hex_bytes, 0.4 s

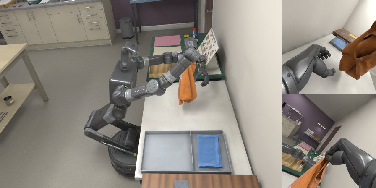R 208 764 1430, 6 71 71, 6 -71 70, 0, tips 13 41 124, 21 50 125, 2 48 126, -13 47 122, -28 49 109. L 309 1138 1538, -65 47 -59, -67 0 74, 50, tips 15 -14 124, 21 -79 125, 4 -79 126, -13 -80 122, -27 -82 109. Base. Camera 1305, -8 61 79, 99 13 0

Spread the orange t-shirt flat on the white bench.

800800800800800800FFF8008008008008008008008008008008008008008008008448CB8D18988F97BB7C4800800800800800800800800800800800800800800800800800800
